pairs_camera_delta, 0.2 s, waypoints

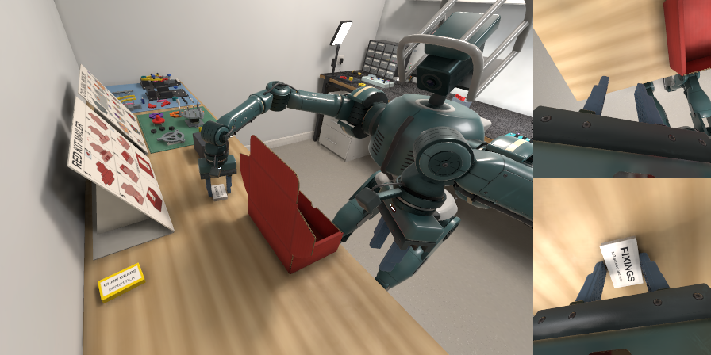R -157 44 813, -5 81 59, -94 16 -30, 51. L 211 139 449, -12 82 55, 1 -56 83, 40. Base. Camera 535, 5 -81 -59

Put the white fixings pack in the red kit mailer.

R: position x=+0 y=+2 z=+2 grip=-40 | L: position x=+0 y=+0 z=+0 rotation rx=-0.1 ry=+0.1 rz=+0.1 | base forward=+0 left=+0 turn_left=+0.0
